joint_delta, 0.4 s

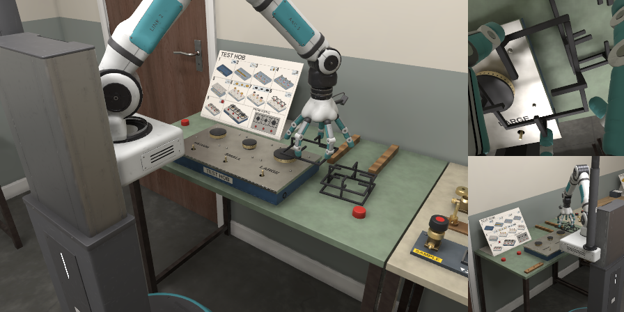R joints 35 32 102 0 45 126, 505 -307 130, 0 -1 -100, -94 -34 0, 124, tips 0 -74 147, 94 -31 144, 36 50 147, -43 61 146, -96 -31 142. Torso joints 695. Base. Camera -418 -760 632, 68 57 -47, 63 -77 -3

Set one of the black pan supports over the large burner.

R444431598498476576485t500509501i500500500m500500500r505488501l504501503 B500500500
